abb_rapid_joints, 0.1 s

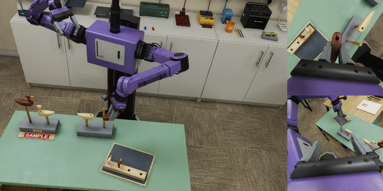R joints 149 78 92 124 116 88 -25, 311 -153 1283, 34 73 -59, 90 -44 -2, 94. L joints 125 51 60 98 94 78 -35, 562 201 1005, 21 -28 -94, -79 -61 0, 26. Torso joints 696. Base. Camera 1422 572 2015, -72 -18 -67, -32 94 9
T_ROB_R: MoveAbsJ [148.6,78.4,91.7,124.3,115.9,87.6,-24.6], vmax, fine, tool0;
T_ROB_R: g_MoveTo 94.0;
T_ROB_L: MoveAbsJ [125.1,50.6,59.7,97.7,93.8,77.6,-35.2], vmax, fine, tool0;
T_ROB_L: g_MoveTo 25.6;
Set_torso [695.6];
Set_base [0.0,0.0,0.0];

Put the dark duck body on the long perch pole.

T_ROB_L: MoveAbsJ [124.7,49.5,61.3,96.8,96.7,80.3,-46.8], vmax, fine, tool0;
T_ROB_L: g_MoveTo 0.0;
Set_base [0.1,0.0,0.0];
